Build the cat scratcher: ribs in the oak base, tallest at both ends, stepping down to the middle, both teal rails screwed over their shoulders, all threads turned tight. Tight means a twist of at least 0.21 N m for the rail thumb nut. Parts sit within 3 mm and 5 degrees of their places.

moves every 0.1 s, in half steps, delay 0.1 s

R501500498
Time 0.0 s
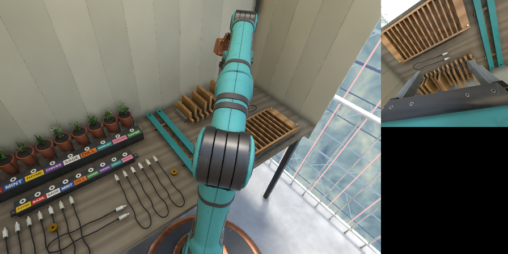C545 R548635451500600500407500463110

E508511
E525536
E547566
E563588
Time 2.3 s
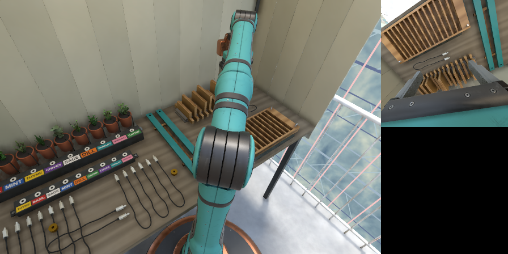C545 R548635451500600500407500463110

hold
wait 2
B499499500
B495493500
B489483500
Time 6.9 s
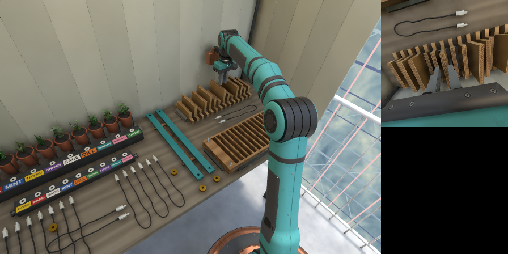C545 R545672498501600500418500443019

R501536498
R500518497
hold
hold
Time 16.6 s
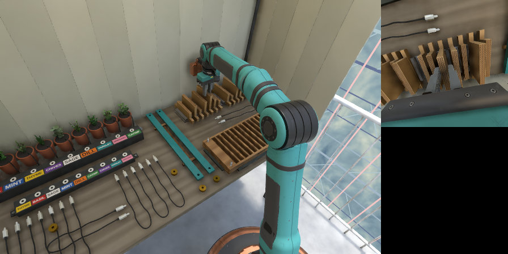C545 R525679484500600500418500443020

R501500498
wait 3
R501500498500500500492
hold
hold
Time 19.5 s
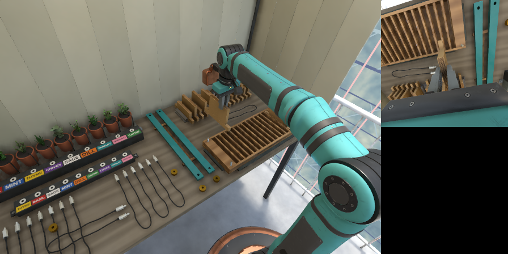C545 R539658429501600500418501443013

R533532376
R530540387
R524548410
R517550434
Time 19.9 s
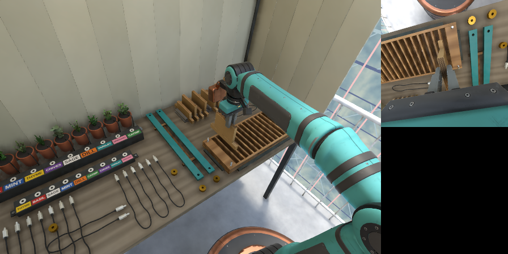C545 R545664408501600500418501443013

R510544461
R504534481
hold
R501508498
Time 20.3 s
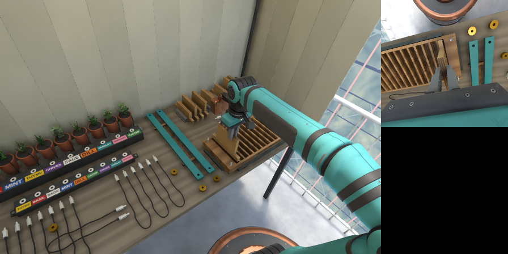C545 R547671401501600500418501443013

hold
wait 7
R500504500
R500506500
R500512500
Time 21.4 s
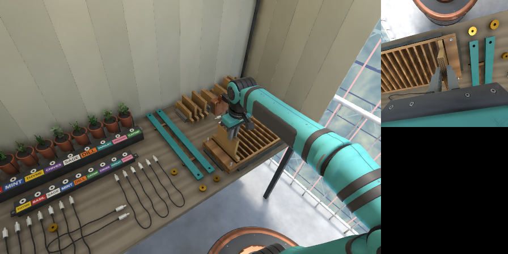C545 R547672401501600500418500443013

R500516497
R500524497
R501528498
R500528500
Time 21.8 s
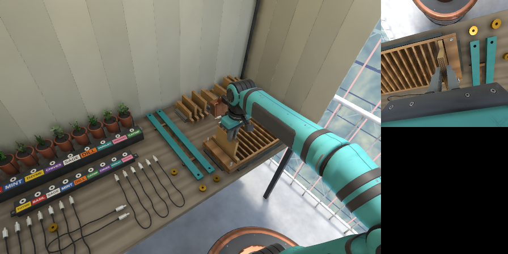C545 R547674401501600500418500443013

R500524500
R501516498
hold
R501504498502500501506
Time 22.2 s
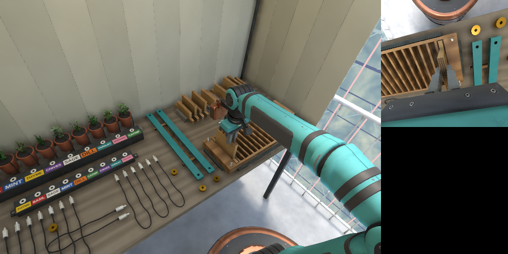C545 R547679401501600500418500443014

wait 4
R501500498
hold
hold
hold
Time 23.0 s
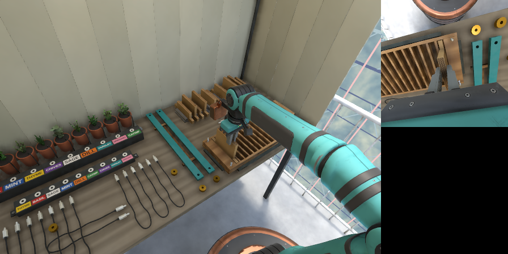C545 R547679401500600501418500443013

R500502500500500500510
R498502499500500500506
hold
R500502497
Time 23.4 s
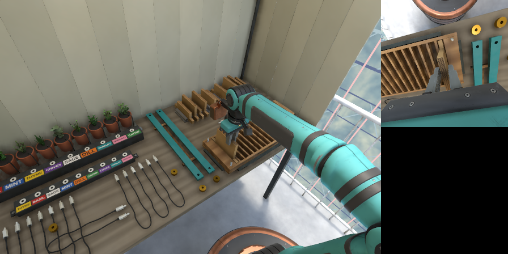C545 R547679401500600500418500443019

hold
hold
R501496498
R501484498
R502464501
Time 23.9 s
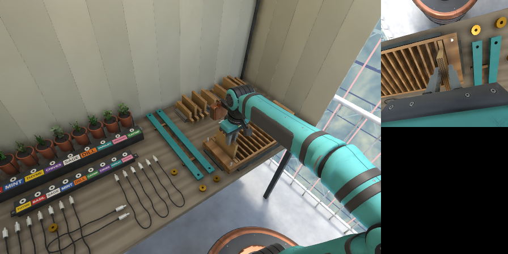C545 R547679401500600500418500443019

R501442506
R503428519
R509430550
R513442582
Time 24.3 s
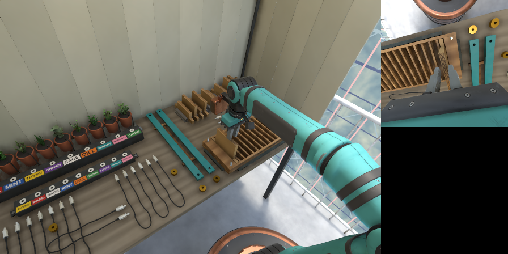C545 R547671402500600501418500443019

R518462607
R520478619
R522492623
R522498623
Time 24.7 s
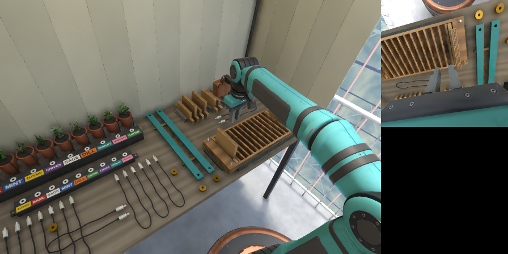C545 R550661420500600500418500443019

R522500623
R522500623
R521500624
R522498623
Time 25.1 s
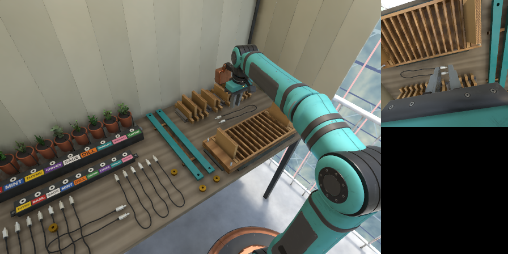C545 R553660442500600500418500443019

R522498623
R522498623
R521500624
R519500623
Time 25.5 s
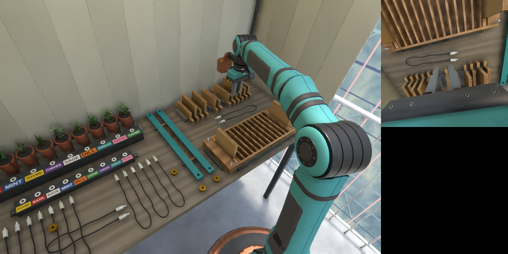C545 R557660465500600500418500443019

R522500623500500500500
R520502621
R520506621
R520516619
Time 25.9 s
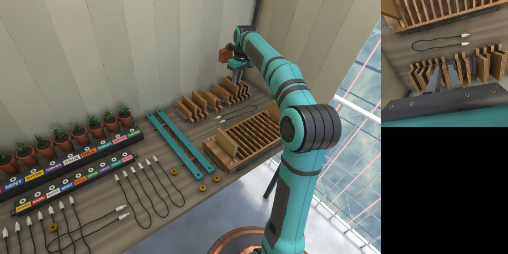C545 R561660488500600500418500443019

R518530610
R515548591
R510568558
R507580529
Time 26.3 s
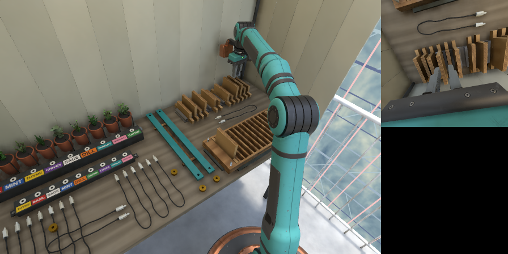C545 R564664508500600500418500443019

R501580508
R500570500
R500550497
R500530497
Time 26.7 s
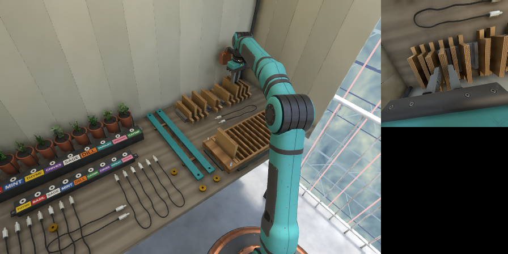C545 R565679512500600500418500443019

hold
hold
hold
hold
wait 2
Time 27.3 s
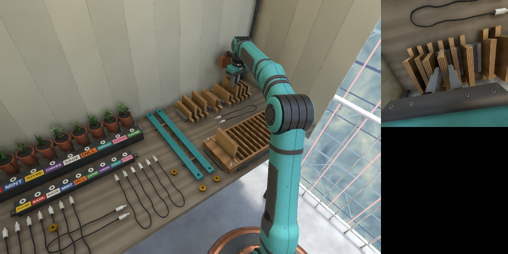C545 R565682512500600500418500443019

R500498497
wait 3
R498500499500500500492
hold
hold
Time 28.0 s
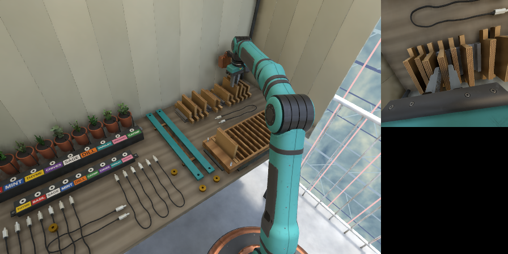C545 R565682512500600500418500443016

R501500498500500500497
hold
R501490498500500500497
R500476497500500500497
R500448497
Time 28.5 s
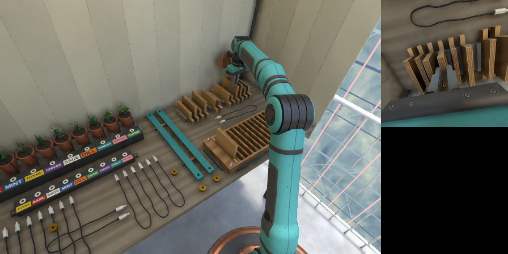C545 R565682512500600500418500443013

R499422494
R498410486
R496412471
R492430441
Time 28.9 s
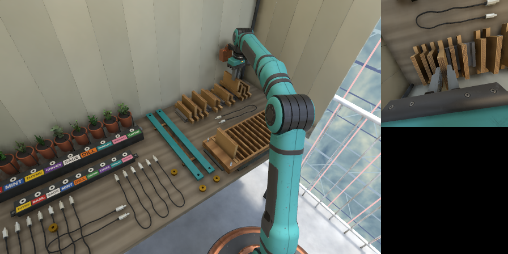C545 R565670511500600500418500443013

R490450410
R487470386
R487488376
R486498373
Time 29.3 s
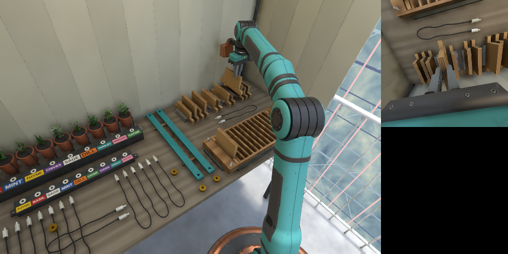C545 R563660498500600500418500443013

R485504372
R485504372
R486506373500500500500
R486504373
